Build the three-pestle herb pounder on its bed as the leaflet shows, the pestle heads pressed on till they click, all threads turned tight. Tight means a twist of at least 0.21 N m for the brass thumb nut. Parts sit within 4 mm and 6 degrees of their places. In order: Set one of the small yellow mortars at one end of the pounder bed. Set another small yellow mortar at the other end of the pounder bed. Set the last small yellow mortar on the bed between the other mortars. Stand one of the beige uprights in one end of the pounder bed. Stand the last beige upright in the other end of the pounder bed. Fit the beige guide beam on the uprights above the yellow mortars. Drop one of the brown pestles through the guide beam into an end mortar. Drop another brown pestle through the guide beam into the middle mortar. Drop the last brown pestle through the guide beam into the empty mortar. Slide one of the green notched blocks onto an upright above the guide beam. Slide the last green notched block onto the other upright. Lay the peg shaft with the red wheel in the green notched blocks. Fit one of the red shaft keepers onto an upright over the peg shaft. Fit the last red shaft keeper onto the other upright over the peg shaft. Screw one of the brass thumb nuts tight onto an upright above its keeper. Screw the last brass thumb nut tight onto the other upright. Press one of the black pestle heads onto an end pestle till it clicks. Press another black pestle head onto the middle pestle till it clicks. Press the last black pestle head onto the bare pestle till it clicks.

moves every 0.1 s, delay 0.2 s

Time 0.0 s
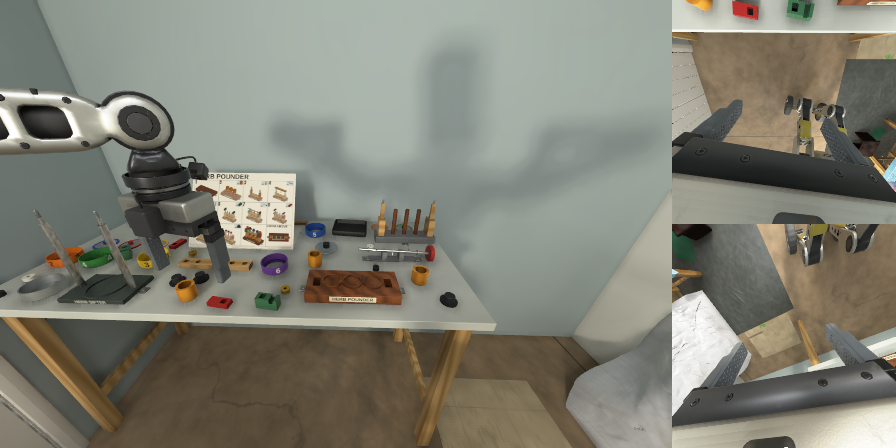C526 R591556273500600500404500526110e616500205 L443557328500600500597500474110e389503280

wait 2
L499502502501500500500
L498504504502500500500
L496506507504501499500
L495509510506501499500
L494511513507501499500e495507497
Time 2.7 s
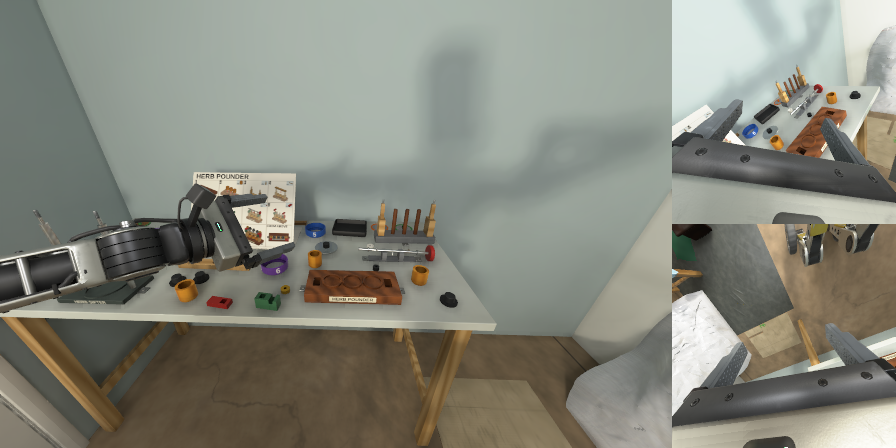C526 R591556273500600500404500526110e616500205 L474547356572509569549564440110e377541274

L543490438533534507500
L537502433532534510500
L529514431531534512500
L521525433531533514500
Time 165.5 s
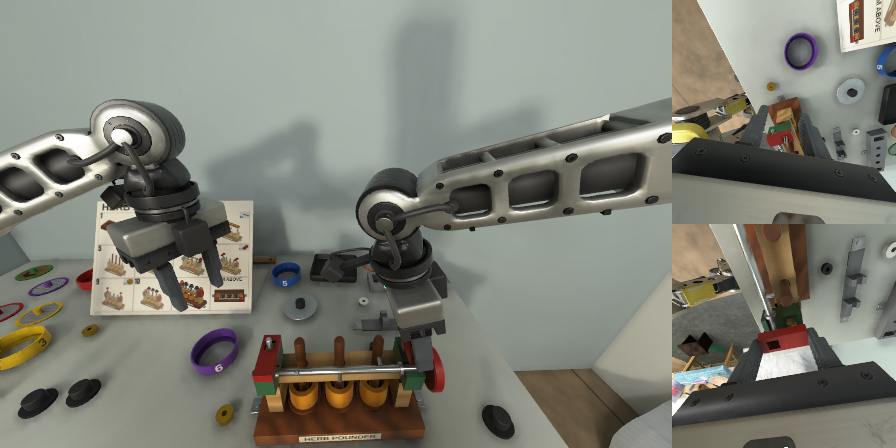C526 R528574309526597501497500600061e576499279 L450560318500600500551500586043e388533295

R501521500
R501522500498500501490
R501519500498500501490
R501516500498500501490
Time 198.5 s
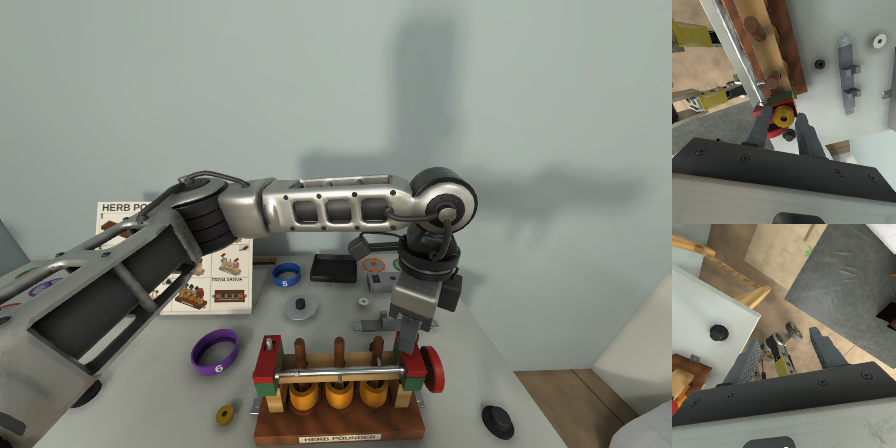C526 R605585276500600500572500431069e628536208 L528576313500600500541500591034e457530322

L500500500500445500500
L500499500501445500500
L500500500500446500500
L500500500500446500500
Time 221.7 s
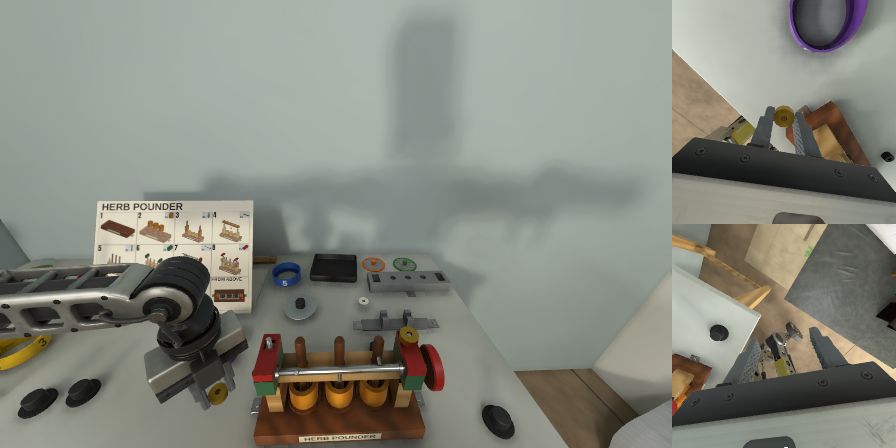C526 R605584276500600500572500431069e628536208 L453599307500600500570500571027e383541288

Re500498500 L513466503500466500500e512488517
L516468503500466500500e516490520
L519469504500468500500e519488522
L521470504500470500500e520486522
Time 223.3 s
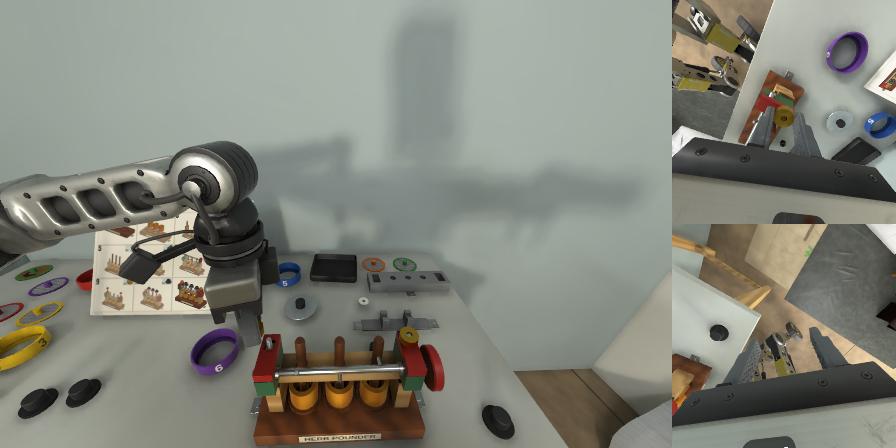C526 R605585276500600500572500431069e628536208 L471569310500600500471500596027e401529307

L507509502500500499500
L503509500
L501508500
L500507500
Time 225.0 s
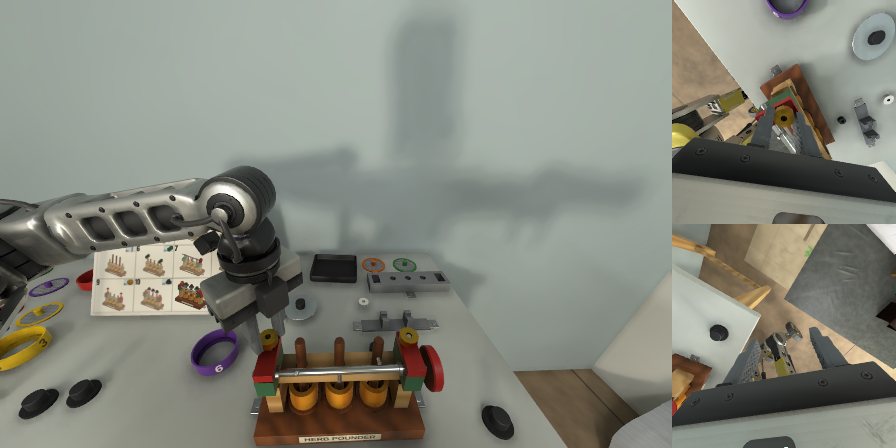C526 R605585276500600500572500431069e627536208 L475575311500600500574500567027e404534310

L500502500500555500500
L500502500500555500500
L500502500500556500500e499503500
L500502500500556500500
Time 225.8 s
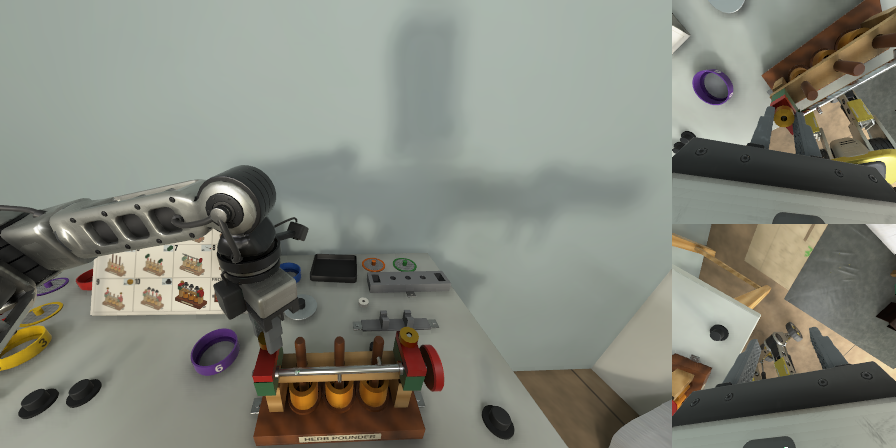C526 R605585276500600500572500431069e628536208 L475575311500600500564500423027e405537311

hold
L500502500500503500500
hold
hold
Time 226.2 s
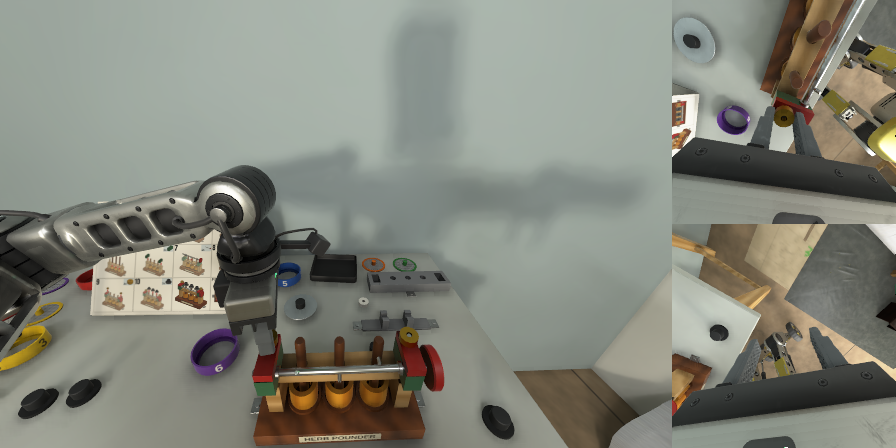C526 R605585276500600500572500431069e627536208 L475575311500600500520500402027e405538311

L500503500500492500510
L500504500500482500507e499498500
L500504500500467500500e497496498
L500501501500453500500e499494499
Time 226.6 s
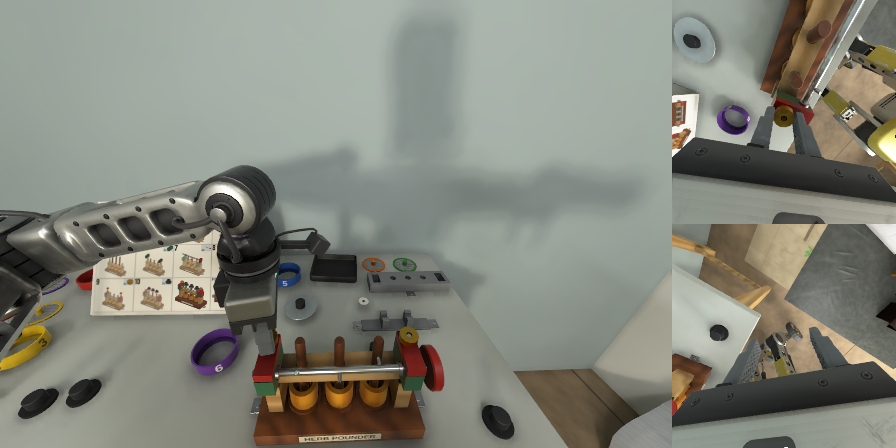C526 R605585276500600500572500431069e627536208 L475575311500600500524500403028e405538311

L500500500500447500500
L500499500500446500500
L500500500500446500500
L500500500500446500500
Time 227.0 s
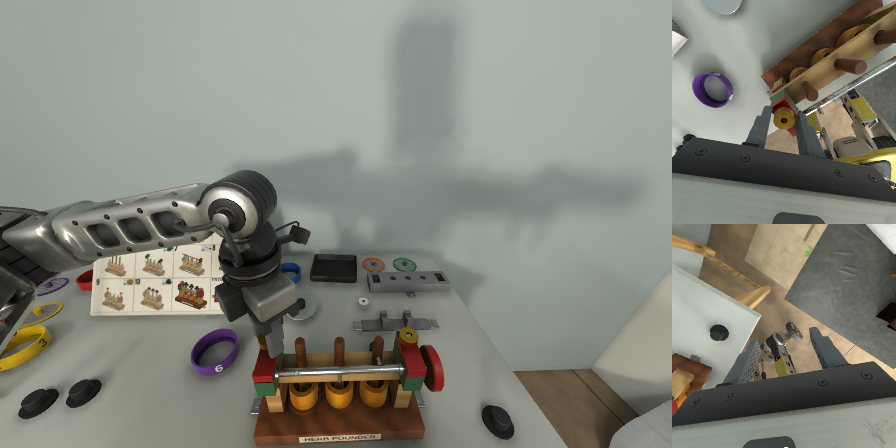C526 R605585276500600500572500431069e627536208 L475577311500600500576500435034e405537311

L500500500500446500500
L500500500500446500500e498495499
L500500500500446500500
L500500500500446500500
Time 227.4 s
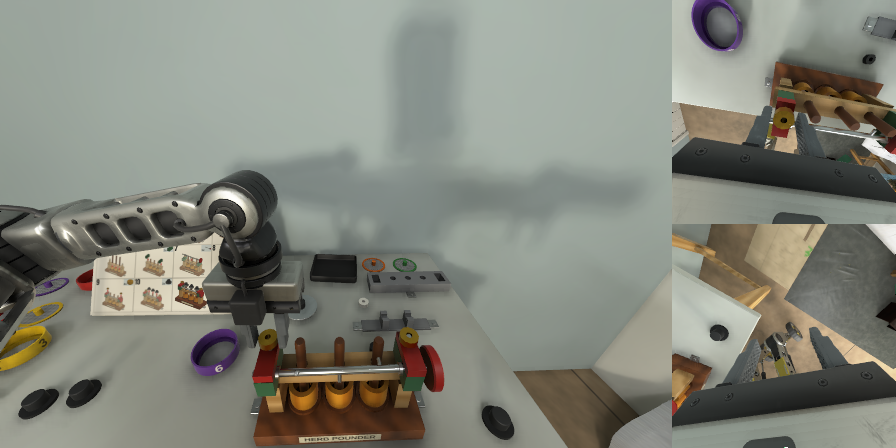C526 R605585276500600500572500431069e628536208 L475576311500600500600500509034e405536311

L500500500500446499500
L500500500500445499500e499495498
L500500500500446500500
L500500500500446500500
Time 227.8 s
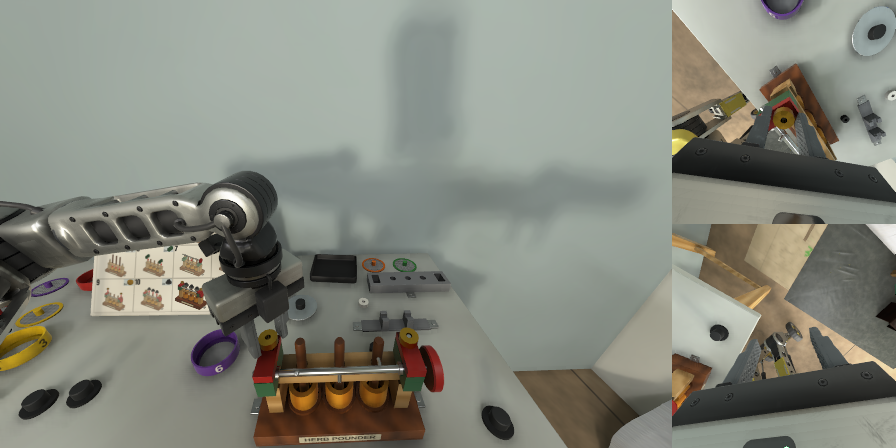C526 R605585276500600500572500431069e627536208 L475577311500600500563500578034e404535310

L500500500500446500500
L500500500500446500500e500494499
L500500500500446500500
L500500500500446500500
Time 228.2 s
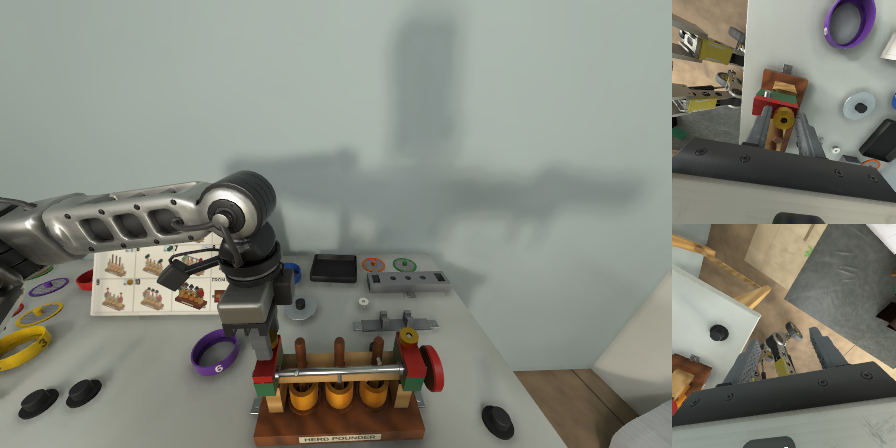C526 R605585276500600500572500431069e628536208 L475577311500600500487500599034e404533310

L500500500500446500500
L500500500500446500500
L500500500500446500500e500495499
L500500500500445500500
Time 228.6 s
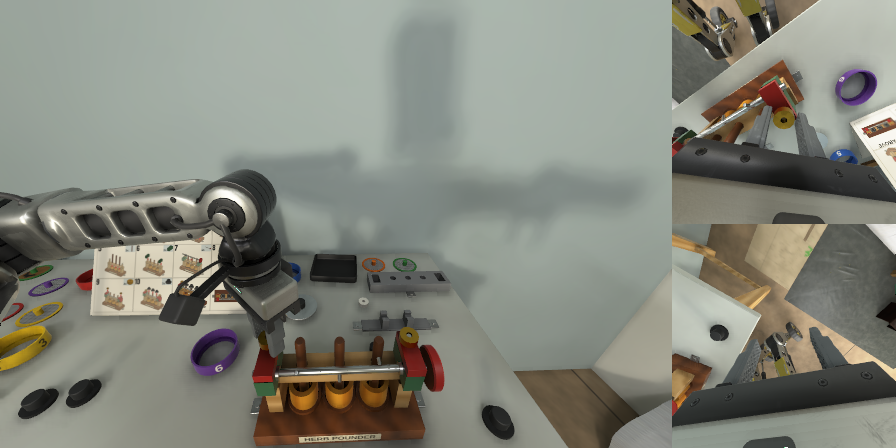C526 R605585276500600500572500431069e628536208 L475576311500600500420500560034e404531309

L500500500500445500500
L500500500500446500500
L500500500500446500500e499495499
L500500500500446500500
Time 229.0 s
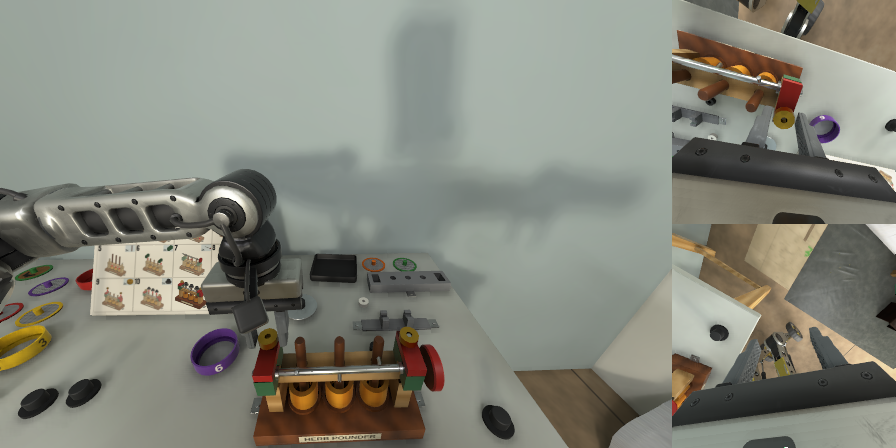C526 R605585276500600500572500431069e627536208 L475576311500600500402500483034e403529309

L500500500500446500500
L500500500500451500466
L500500500500476500500
L500500500500505500500e499497499
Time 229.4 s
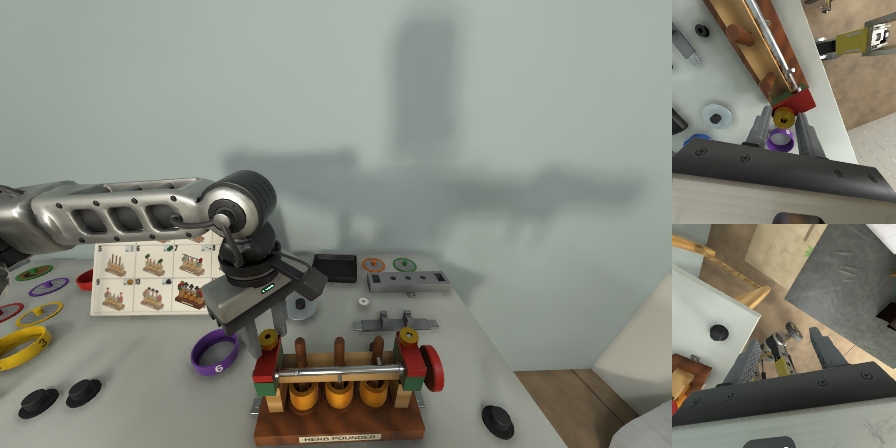C526 R605585276500600500572500431069e628536208 L475576311500600500444500417034e403528309

L500500500500531500500
L500500500500547500500
L500500500500553500500
L500500500500554500500
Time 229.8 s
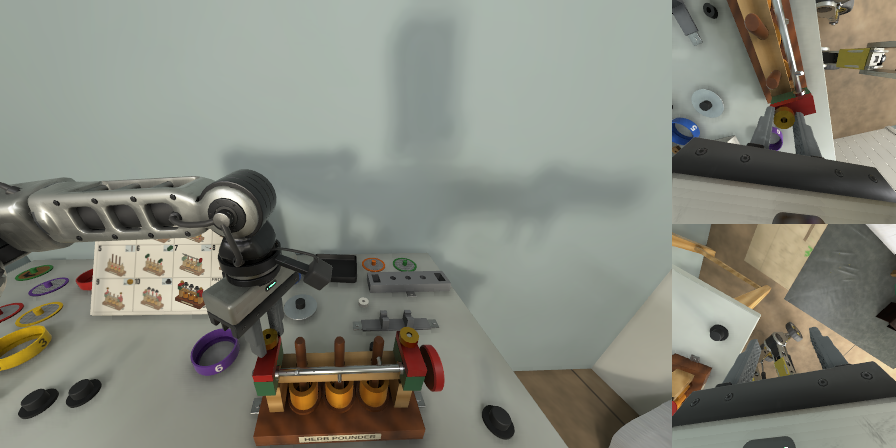C526 R605585276500600500572500431069e627536208 L475576311500600500445500416027e403527309

L500500500500555500500e500501500
L500500500500555500500
L500500500500554500500
L500500500500554500500
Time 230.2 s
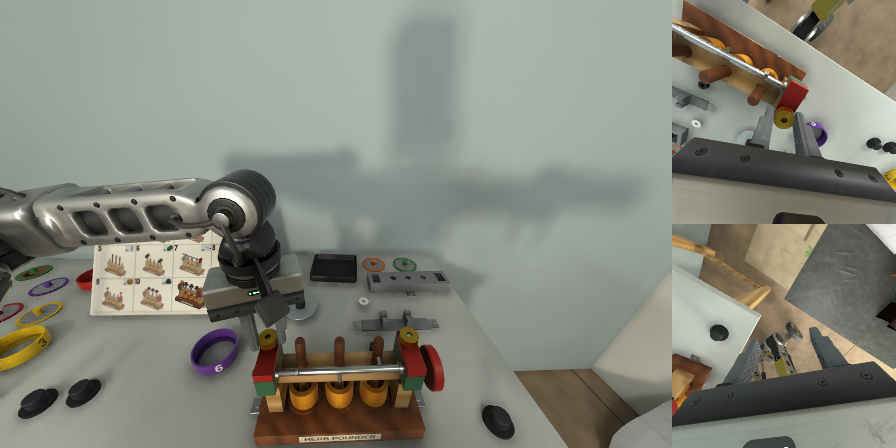C526 R605585276500600500572500431069e628536208 L475576311500600500402500481027e403529309

L500500500500555500500
L500500500500555500500
L500500500500554500500e502502501
L500499500500554500500
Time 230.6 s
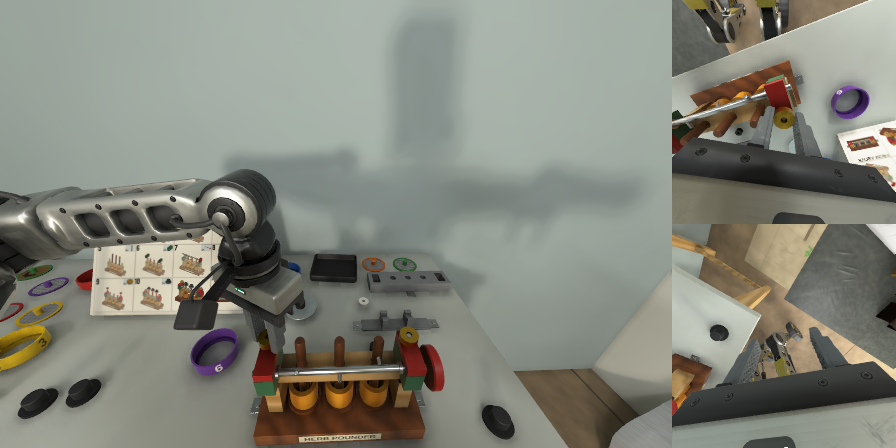C526 R605585276500600500572500431069e627536208 L475576311501600500418501558027e403531309

L500499500500555500500
L500499500501555500500
L500499500501554500500e499500500
L500499500500554500500
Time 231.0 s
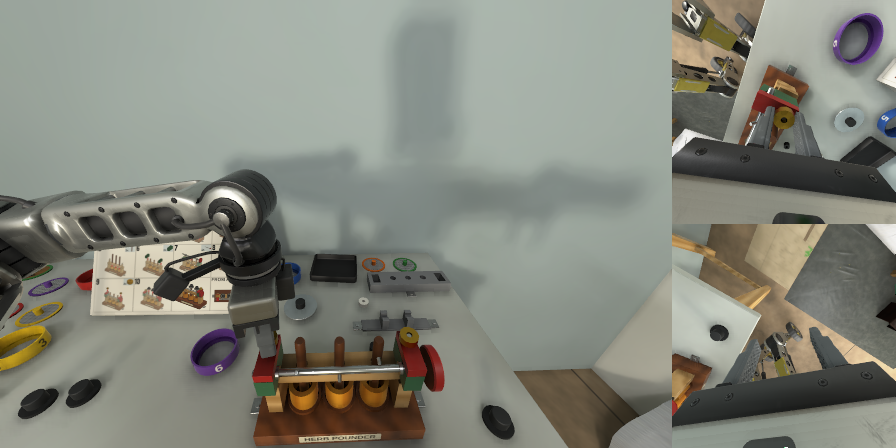C526 R605585276500600500572500431069e627536208 L475576311500600500485500599027e404533310

L500499501500554500500
L500499501500555500500
L500499500501555500500
L500499500501554499500
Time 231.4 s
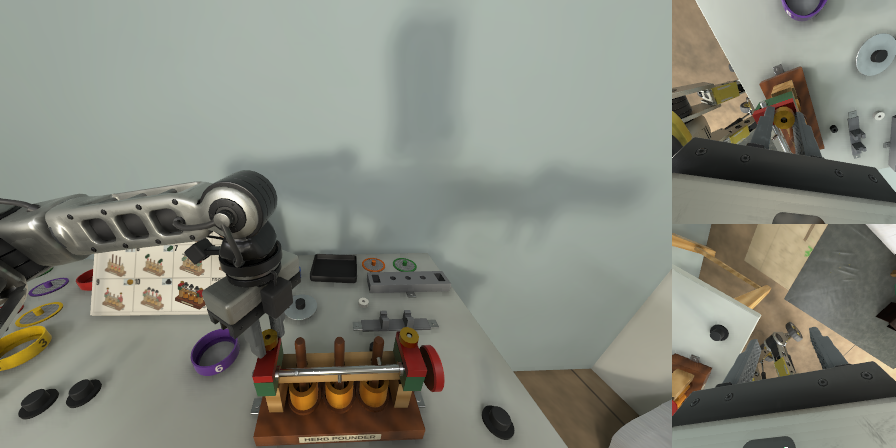C526 R605585276500600500572500431069e628536208 L475577311500600499561500579027e404534310

L500499500500554499500e498501499
L500499500500555500500
L500499500500555500500
L500499500500554500500
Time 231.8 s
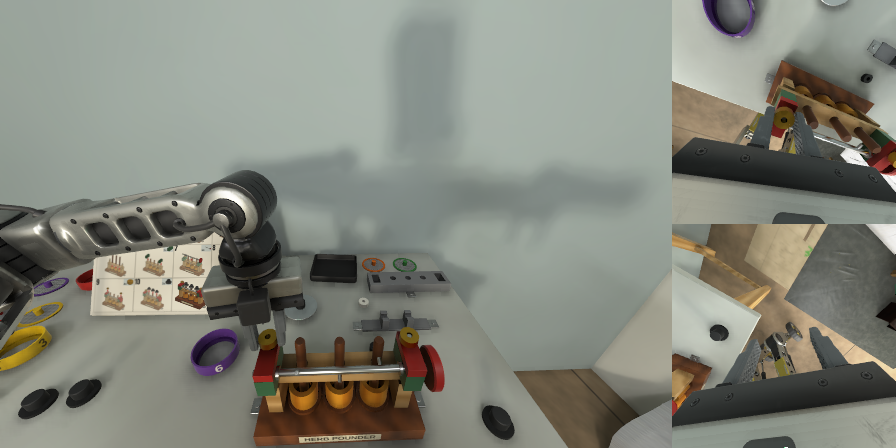C526 R605585276500600500572500431069e628536208 L475576311500600500599500510027e404536310

L500500500500554499500e501503500
L500500500500555500500
L500499500500555500500
L500499500500551500500
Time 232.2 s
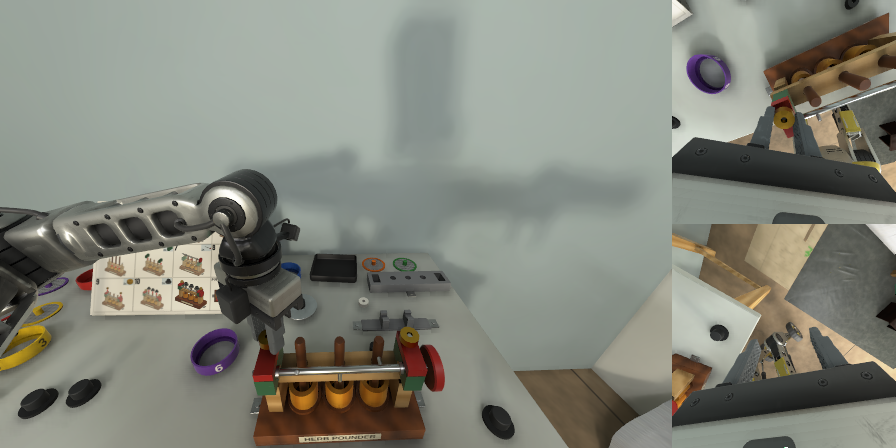C526 R605585276500600500572500431069e628536208 L475577311500600500576500435027e405537311

L500499500500532500500e500500501
hold
hold
L500499500500500500500
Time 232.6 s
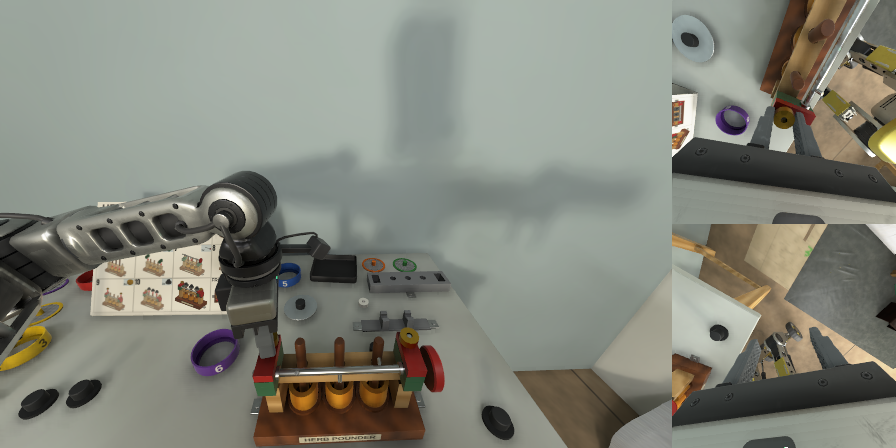C526 R605585276500600500572500431069e628536208 L475577311500600500519500402027e405539311

hold
L500499500500499500510
L500499500500492500507
L500499500500483500500
L500500500500467500500
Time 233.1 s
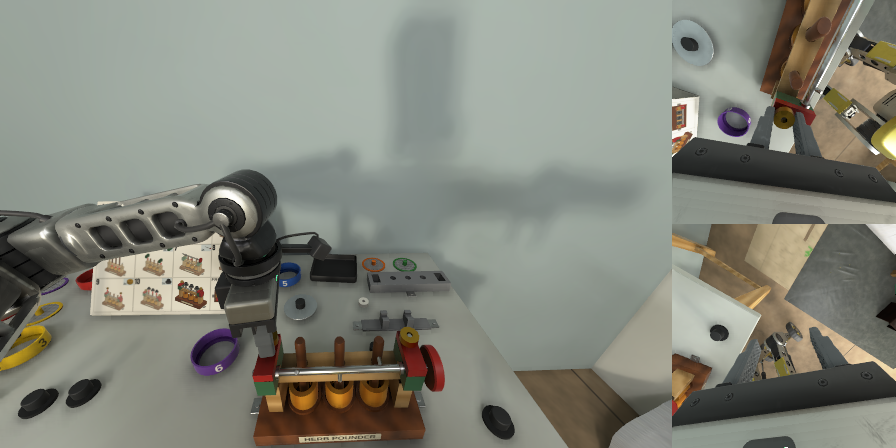C526 R605585276500600500572500431069e628536208 L475576311500600500518500402029e405538311

L500501500500453500500
L500501500500447500500e499496499
L500500500500446500500
L500500500500446500500
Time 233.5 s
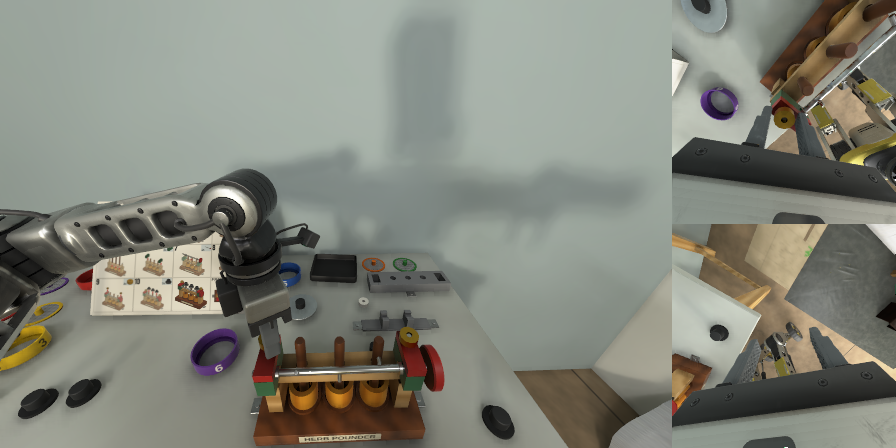C526 R605585276500600500572500431069e628536208 L475576311500600500560500420034e405538311

L500500500500446500500e499495499
L500500500500445500500
L500500500500445500500
L500500500500446500500
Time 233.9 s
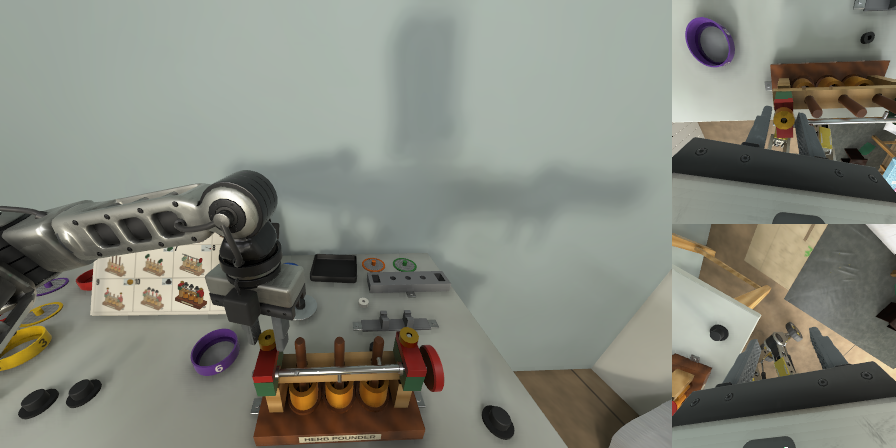C526 R605585276500600500572500431069e628536208 L475576311500600500599500487034e405536310

L500500500500446500500e498496499
L500500499500446500500
L500500499500445500500
L500499500500445500500
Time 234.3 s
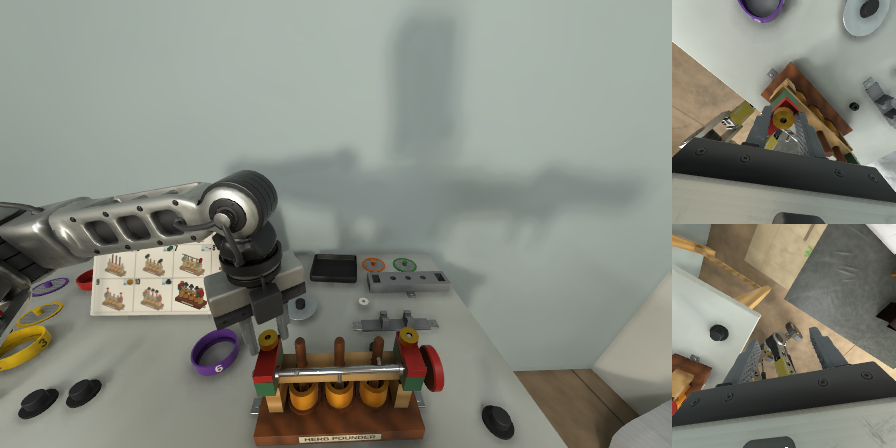C526 R605585276500600500572500431069e628536208 L475576311500600500578500563034e404535310

L500500500500446500500e497493498
L500500500500446500500
L500499500500446500500
L500500500500446500500
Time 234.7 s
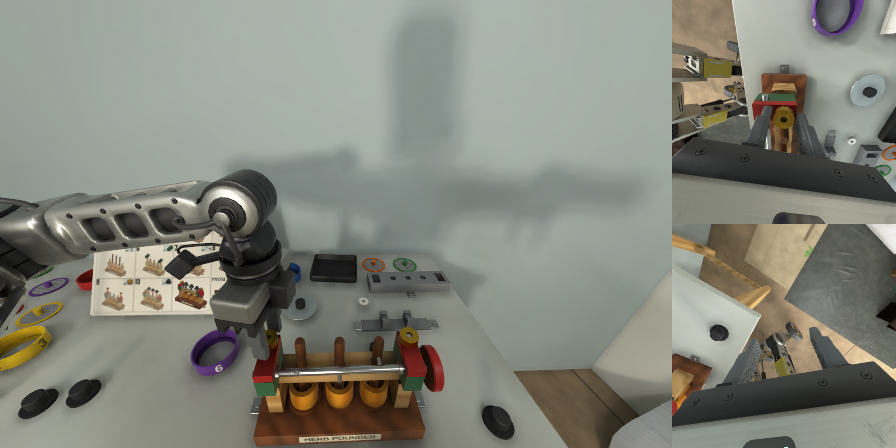C526 R605585276500600500572500431069e628536208 L475576311500600500508500600034e404532310

L500500500500445500500
L500500500500445500500
L500500500500446500500
L500500500500446500500e500494499
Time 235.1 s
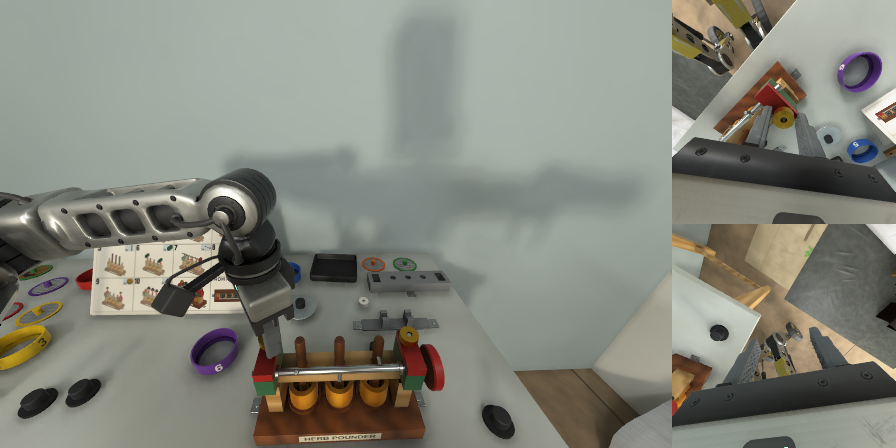C526 R605584276500600500572500431069e628536208 L475576311500600500433500575034e404531309

L500500500500446500500
L500500500500446500500
L500501500500445500500
L500500500500445500500e501495499
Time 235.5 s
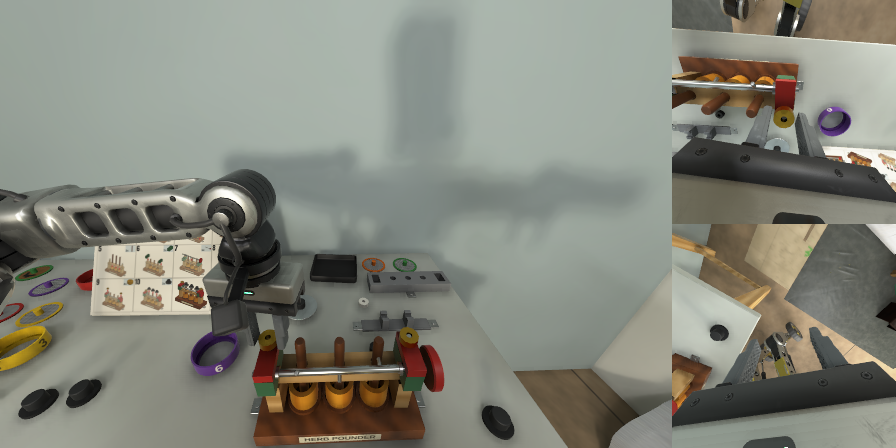C526 R605585276500600500572500431069e628536208 L475576311501600500400501504034e403530309

L500499500500446500500
L500499500500446500500
L500500500500450500466
L500501500499475500500
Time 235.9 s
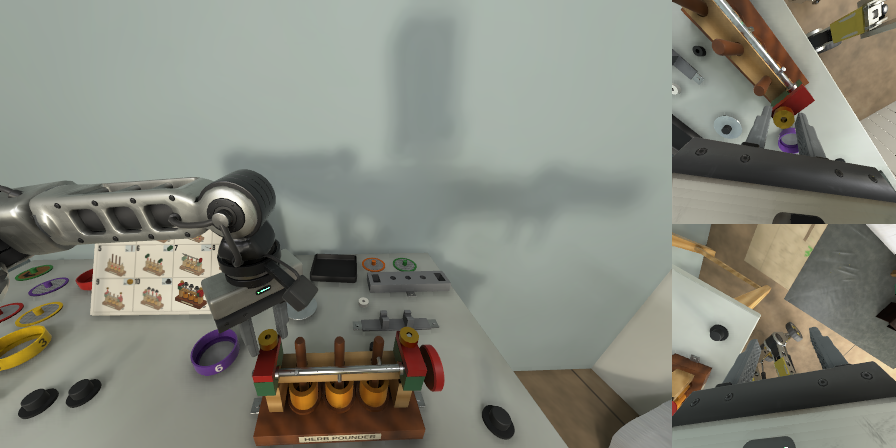C526 R605585276500600500572500431069e627536208 L475576311500600500428501430034e403528309

L500500500499506500500e500496499
L500500500500531500500
L500500500500547500500
L500500500500553500500
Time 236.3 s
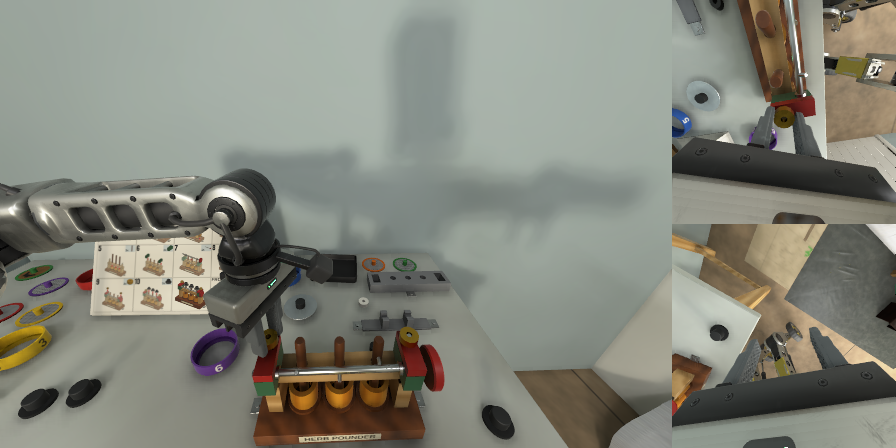C526 R605585276500600500572500431069e628536208 L475576311501600500458500409027e403527308

L500500500500554500500
L500500500500555500500
L500500500500555500500
L500500500501554500500e502502501
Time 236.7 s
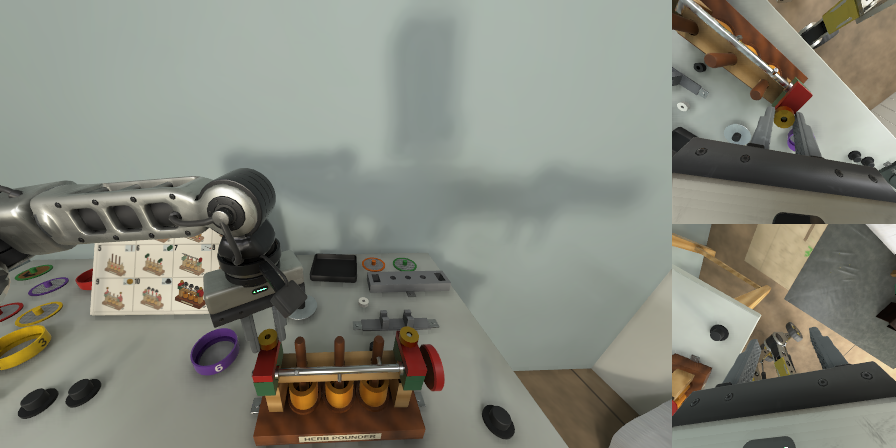C526 R605584276500600500572500431069e627536208 L475576311501600500408500461027e403529309

L500500500501554500500
L500500500500555500500
L500500500500555500500
L500500500500554500500e499501500
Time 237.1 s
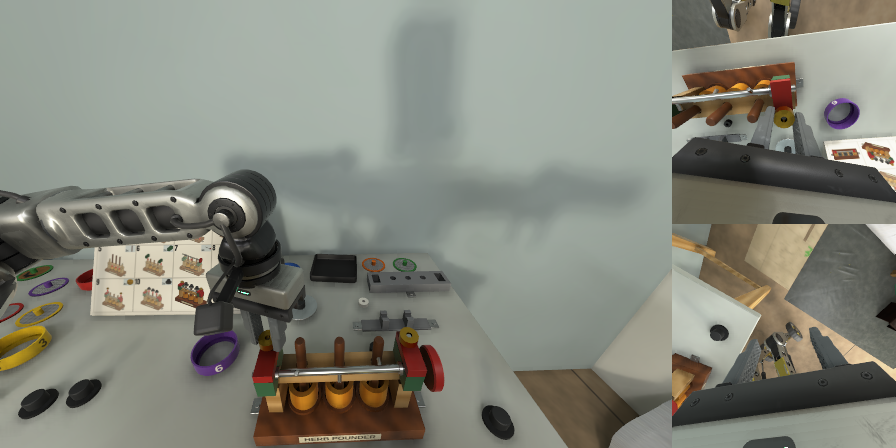C526 R605585276500600500572500431069e628536208 L475576311500600500408500540027e403531309

L500500500500554500500
L500500500500555500500
L500500500500555500500
L500500500500554500500
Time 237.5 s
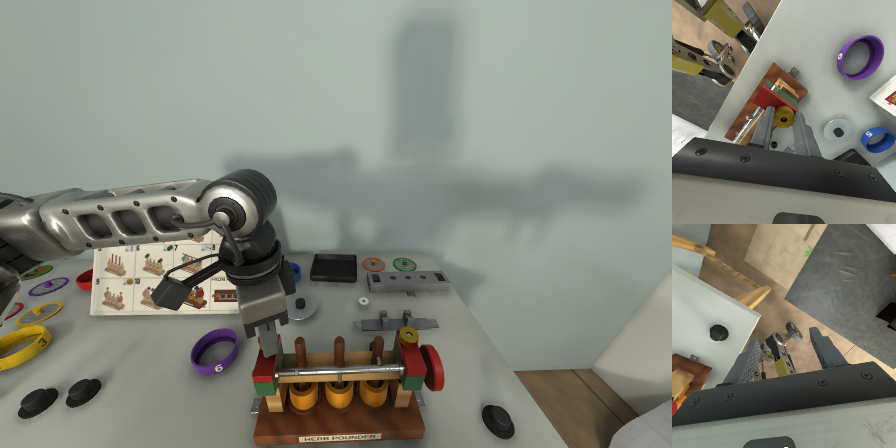C526 R605585276500600500572500431069e627536208 L475576311500600500465500594027e404532310

L500500500500554500500e499500500
L500500500500555500500
L500500500500555499500
L500500501500554499500
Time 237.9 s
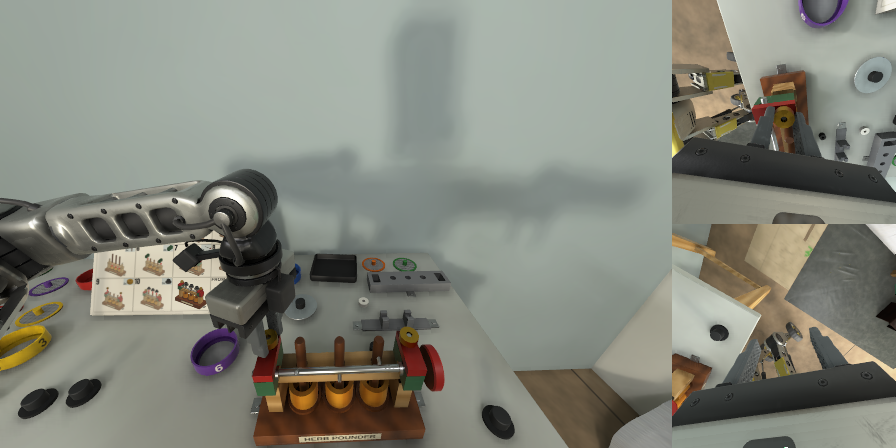C526 R605585276500600500572500431069e628536208 L475576311500600500544500590027e404533310

L500500501500554500500
L500500500500554500500
L500500500500555500500e499501500
L500500500500555499500
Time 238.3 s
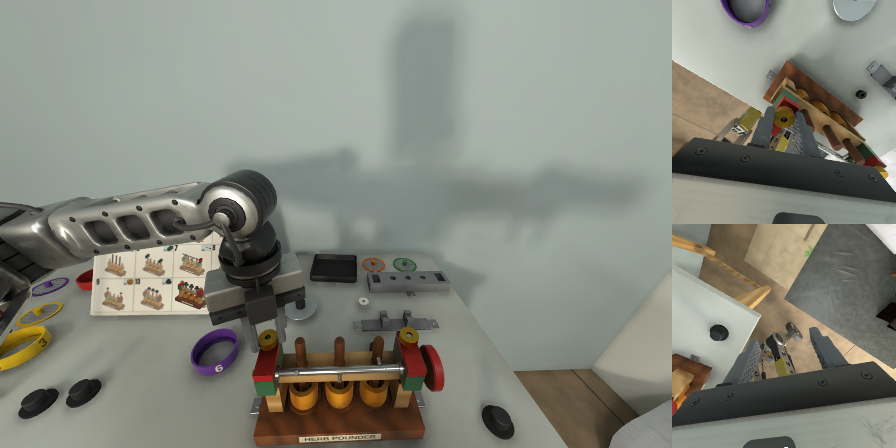C526 R605585276500600500572500431069e628536208 L475576311500600500595500530027e404535310

L500500500500554499500
L500500500500554500500
L500499500500555500500
L500499500500555500500e499501500
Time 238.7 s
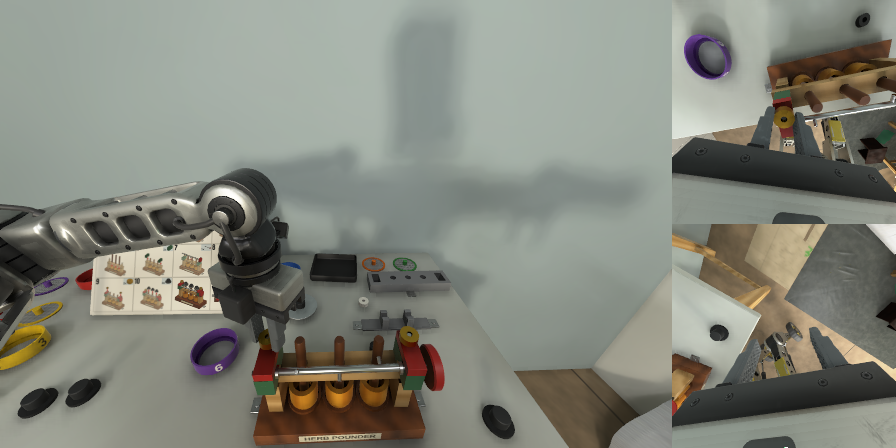C526 R605584276500600500572500431069e627536208 L475576311500600500588500452027e404536311

L500499500500551500500
L500499500500532500500
hold
hold
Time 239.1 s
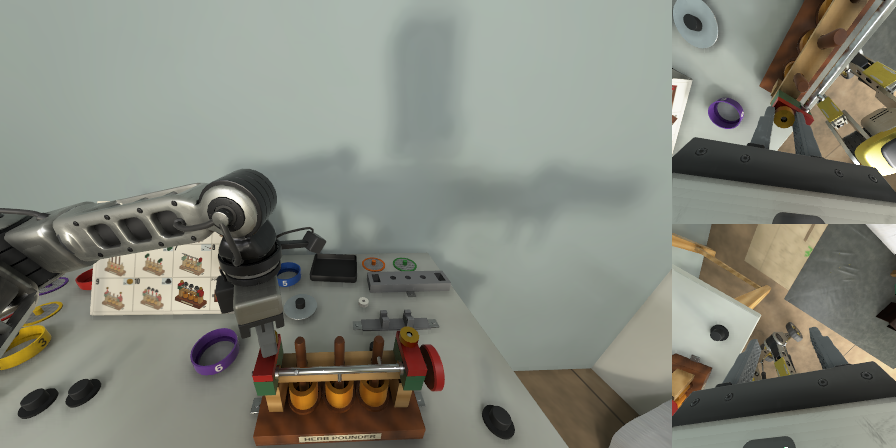C526 R605584276500600500572500431069e628536208 L475576311500600500527500404027e405538311

L500499500500500500500
hold
L500499500500499500510
L500499500500492500507
L500500500500483500500
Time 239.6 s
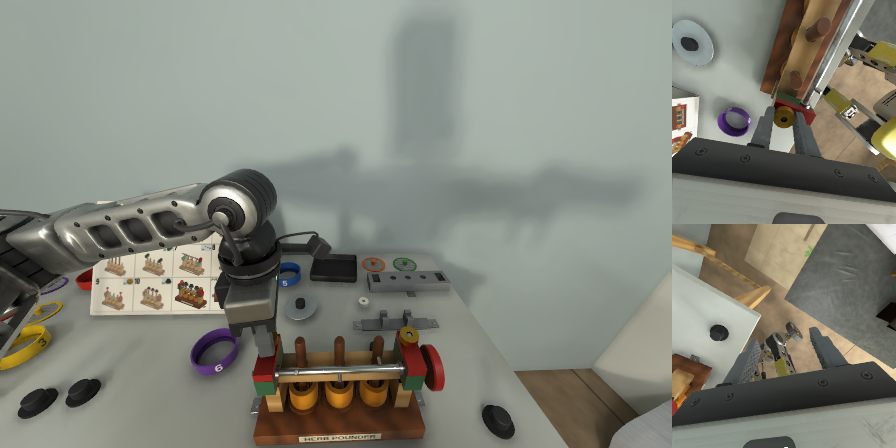C526 R605585276500600500572500431069e628536208 L475576311500600500517500402027e405538311

L500501500500467500500
L500500500500453500500
L500500500500447500500e499495499
L500500500500446500500
